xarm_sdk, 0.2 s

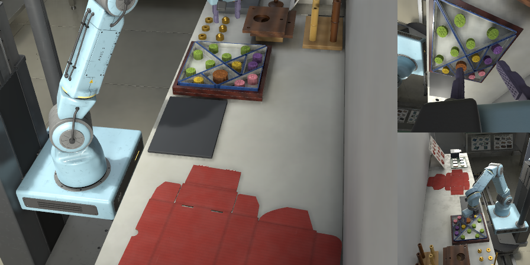R 420 348 168, 0 0 -100, 86 50 0, 55. Camera 694 -1077 942, -19 75 -64, 98 20 -6
arm.set_servo_cartesian([419.7, 348.2, 168.1, 179.9, -0.2, 120.2])
arm.set_gripper_position(653)

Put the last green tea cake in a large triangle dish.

finish()
